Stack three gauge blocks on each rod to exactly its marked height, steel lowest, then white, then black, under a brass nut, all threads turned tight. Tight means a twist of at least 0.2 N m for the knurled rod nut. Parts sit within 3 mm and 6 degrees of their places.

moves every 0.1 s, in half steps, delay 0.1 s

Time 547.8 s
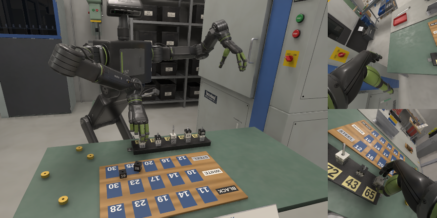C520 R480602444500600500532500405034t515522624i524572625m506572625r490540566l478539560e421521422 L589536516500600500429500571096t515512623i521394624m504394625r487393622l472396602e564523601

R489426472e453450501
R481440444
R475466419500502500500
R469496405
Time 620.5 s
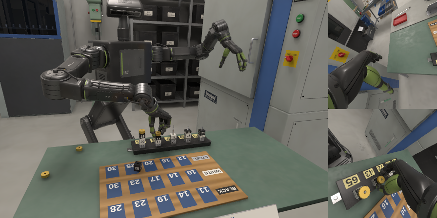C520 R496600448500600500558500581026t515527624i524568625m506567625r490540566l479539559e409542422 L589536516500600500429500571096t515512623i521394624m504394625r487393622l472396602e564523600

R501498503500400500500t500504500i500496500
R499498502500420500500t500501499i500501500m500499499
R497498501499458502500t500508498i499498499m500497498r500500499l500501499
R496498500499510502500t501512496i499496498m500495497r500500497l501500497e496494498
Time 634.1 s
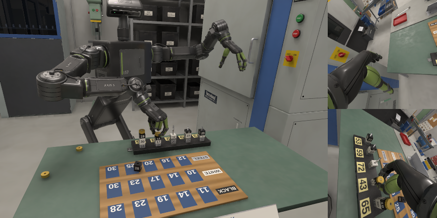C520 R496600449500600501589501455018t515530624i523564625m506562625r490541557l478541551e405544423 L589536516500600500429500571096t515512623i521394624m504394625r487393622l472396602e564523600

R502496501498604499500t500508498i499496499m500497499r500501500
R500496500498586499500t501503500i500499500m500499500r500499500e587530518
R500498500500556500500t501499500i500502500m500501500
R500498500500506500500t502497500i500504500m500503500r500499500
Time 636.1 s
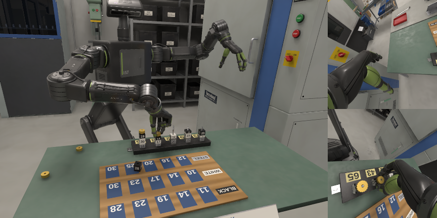C520 R496600448500600500539500592024t515527624i524565625m507566625r490540566l478539560e414543422 L589536516500600500429500571096t515512623i521394624m504394625r487393622l472396602e564523600

R498498499500422500500t500499500i500499500m499500500
R496498500500452500500t501506499i500495500m500498499r500500499l501500499
R496498500500480500500t501510497i499493499m500496498r500500497l501500497
Rt501508498
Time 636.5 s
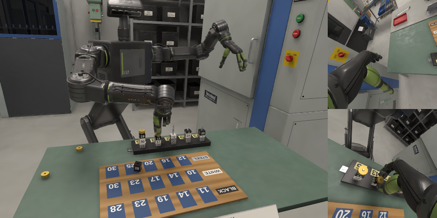C520 R497600448500600501491499600021t515529624i524565625m506564625r490540565l479539559e429545425 L589537516500600500429500571096t515512623i521394624m504394625r487393622l472396602e564523600

Rt501509498m500495499r500500497
Rt501510497i499495498m500495498r500500497l501500497
R497498501498512499500t501511497i500494498
R496500500498534499500r500500497
R496500500500562500500r500500497l500500498e445498489
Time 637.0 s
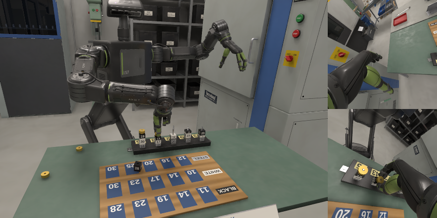C520 R497600448500600500494500600019t515530624i523564625m506563625r490540561l479539555e429545425 L589536516500600500429500571096t515512623i521394624m504394625r487393622l472396602e564523600

R496500500500590500500i499495499l500500498
R496500500500602500500t503512497m499494498r500501497
R496500500501602498500t503514496i498494498m499493497l500501499e418488495
R496500500501596498500i498493498l500501499
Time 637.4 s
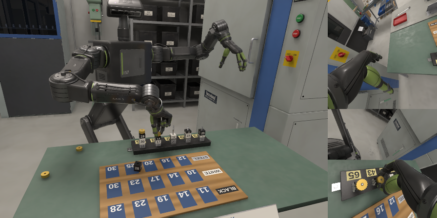C520 R496600448499600499551501586018t514530624i524564625m506564625r491540558l479539553e413544423 L589536516500600500429500571096t515512623i521394624m504394625r487393622l472396602e564523600

R497500501500588500500r499501499
R497500501500580500500r499501499l500501499
R497500501499578497500e478506505
R498500499499578497500
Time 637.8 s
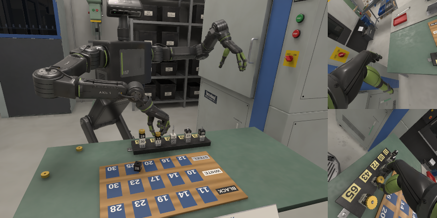C520 R496600448499600500596501530018t514531624i523564625m506563624r490542556l479541551e401542423 L589536516500600500429500571096t515512623i521394624m504394625r487393622l472396602e564523600

R498500499501578498500m500493498r500502499l500501499
R500500500500582500500
R500500500500594500500
R500500500501606498500
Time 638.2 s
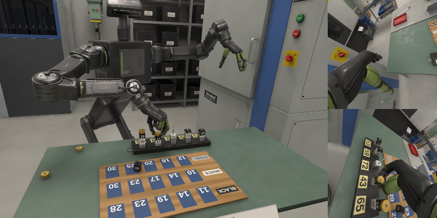C520 R496600449499600500598501479018t515531624i523564625m506563625r490543556l478542551e402546423 L589536516500600500429500571096t515512623i521394624m504394625r487393622l472396602e564523600

R501500498499610497500
R500498500498602499500t501508498i500496499m500497499e598540519
R500498500499582502500t500502500i500499500m500499500
R500498500499546502500t500499500i500503500m500502500
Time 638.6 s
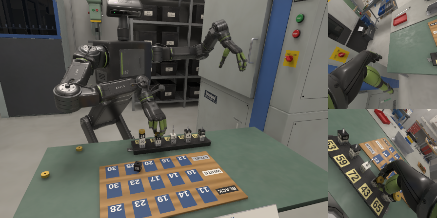C520 R496600449501600500555500416018t514530624i523563625m506562625r490543555l478542550e419555426 L589536516500600500429500571096t515512623i521394624m504394625r487393622l472396602e564523600

R498498499499498502500t501497500i500505500m500504500
R496500498499452502500t501495500i500508500m500508500r500499501l500499501
R496500498499416502500t501494500m500508500r500499502l501497503
R496500500502396501500t501495500m500505500r500498506l500499504e405454480
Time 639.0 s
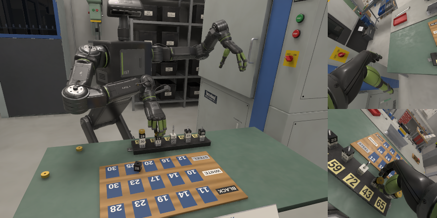C520 R497600448500600499552500414027t514525624i524568625m506567625r490543556l478542551e420556427 L589537516500600500429500571096t515512623i521394624m504394625r487393622l472396602e564523600

R497498501502388501500t501498500r500499504l501499503
R497498501500392500500r500498507l501500506e435442488
R497496501500406500500r500499505
R498496499501418498500r500499505
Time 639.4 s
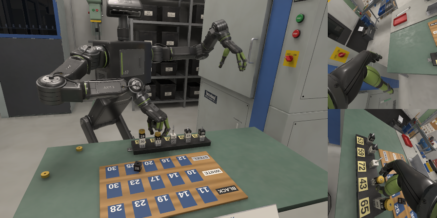C520 R496601449499600500597501476035t515521624i524571625m506572625r490541561l479539555e403545423 L589536516500600500429500571096t515512623i521394624m504394625r487393622l472396602e564523600

R500496500503422499500r500500502l500500502
R498496499503424499500
R498496499501426498500
R499498502500422500500t500505500i500496500m501496500
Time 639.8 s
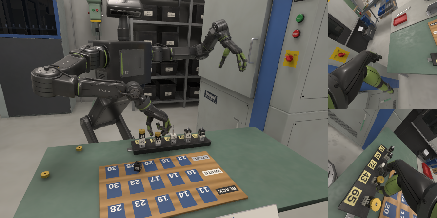C520 R496600448499600500594501535035t515522624i524571625m506572625r490540566l479539559e402540422 L589536516500600500429500571096t515512623i521394624m504394625r487393622l472396602e564523600

R499498502500414500500e550526502
R499498502501408498500i500496500
R499498502501400498500t500504500i500496500m500496500
R499498502500396500500t500503500i500496500m500496500
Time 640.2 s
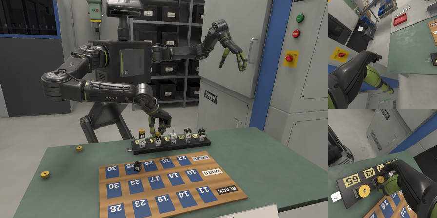C520 R496601448500600500548500588026t515526624i524567625m507568625r490540566l479539560e416545423 L589536516500600500429500571096t515512623i521394624m504394625r487393622l472396602e564523600

R499496502500412500500t500504500i500496500m500496500
R500496500498440499500t500501500i500500499m499500500
R498498499498488499500t500508498i500498499m499498499r500500498l500500498e515492501
R496500500499536502500t501515495i499494498m499494497r500500497
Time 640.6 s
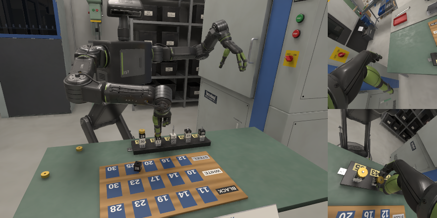C520 R497600448500600500496500600021t516528624i524565625m507565625r490540566l479539560e428545425 L589537516500600500429500571096t515512623i521394624m504394625r487393622l472396602e564523600

R494498499500576500500t500512496i499495499m500496498l501500497
R496498500500598500500t502511497i499494499m500496499r500500497
R496498503500604500500t503512496i499493498m500495498r500500497l501501498e412490493
R497498501499600497500t503514495i499492497m500493497l501500498
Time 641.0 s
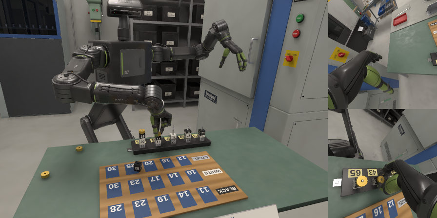C520 R496600448499600500542500591018t514531623i524565625m506565624r490540563l479539557e416545423 L589536516500600500429500571096t515512623i521394624m504394625r487393622l472396602e564523600

R497498501499592497500t504515495r500500497l500500498
R497498501501580498500t503516495i498491497m500491497l500500498
R500498500501574498500i498491498r500501497l500500498e476482499
R499498502500574500500t503516495l500501498
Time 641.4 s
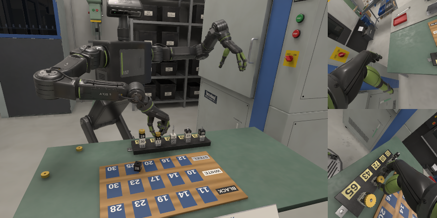C520 R496600448499600500590501544018t515531623i524564624m506564624r490540560l479540554e402542423 L589536516500600500429500571096t515512623i521394624m504394625r487393622l472396602e564523600

R499498502500574500500
R500498500501576498500t503515496m500494498r499501498l500501498
R500498500499582497500t503517495m500493497
R500498500498592499500r500501499l500501499
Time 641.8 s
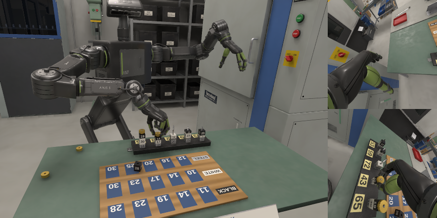C520 R496600449499600500599501483018t515531624i523564625m506563624r490541557l478541552e403544423 L589536516500600500429500571096t515512623i521394624m504394625r487393622l472396602e564523600

R500498500501602498500t502516495m500493498r500502499
R501498498501608498500m500494498e591542514
R501498498500600500500t501509498i499495499m500497499r500501500
R501496498498580499500t500501500i500499500m500500499r500499500
